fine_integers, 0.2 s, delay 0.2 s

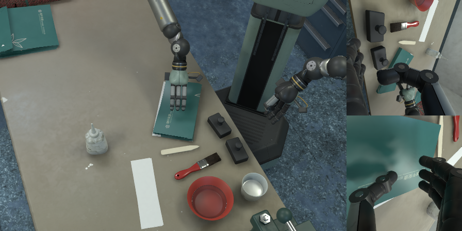R 422 -267 48, 63 23 -75, 70 26 67, 34, tips 0 -20 145, 23 31 147, 0 31 147, -23 31 147. L 461 63 229, 53 -48 -71, 52 -48 71, 33, tips 0 -22 106, 23 -73 147, 0 -73 147, -23 -74 147. Camera 1350 3 1425, -53 -16 -83, -36 93 5
42224,-26661,4838,14907,21346,8125,3390,0,-2018,14500,2303,3132,14652,0,3142,14689,-2303,3114,14684,46148,6335,22936,21889,9630,4073,3331,0,-2244,10615,2303,-7340,14676,0,-7345,14689,-2303,-7385,14652

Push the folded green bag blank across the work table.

42042,-26849,2968,14906,21338,8124,3324,0,-2023,14518,2303,3100,14647,0,3099,14716,-2303,3086,14681,46159,6260,22964,21889,9629,4076,3373,0,-2229,10622,2303,-7389,14607,0,-7385,14699,-2303,-7421,14638
